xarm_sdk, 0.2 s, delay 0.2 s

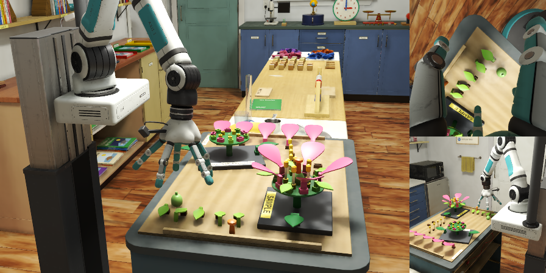R 424 -308 133, -5 -17 -98, 26 95 -17, 158, tips 0 -90 147, 110 -36 132, 53 72 147, -52 72 147, -110 -36 132. Base. Camera 770 -1396 634, -23 92 -33, 97 23 -3
arm.set_servo_cartesian([423.6, -308.1, 132.8, -170.0, 0.0, 164.8])
arm.set_gripper_position(850)
arm.move_thumb(0.0, -90.4, 146.9)
arm.move_index(110.1, -35.7, 131.6)
arm.move_middle(52.5, 71.6, 146.9)
arm.move_ring(-52.5, 72.2, 146.8)
arm.move_little(-110.3, -35.9, 131.6)
base.move(0.0, 0.0, 0.0)

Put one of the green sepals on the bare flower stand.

arm.set_servo_cartesian([423.5, -307.7, 128.3, -170.0, 0.0, 164.8])
arm.set_gripper_position(812)
arm.move_thumb(0.0, -81.7, 146.8)
arm.move_index(112.1, -36.7, 129.2)
arm.move_middle(48.3, 66.3, 146.7)
arm.move_ring(-48.7, 66.4, 146.6)
arm.move_little(-112.5, -36.7, 129.3)
base.move(-0.1, -0.2, 0.0)
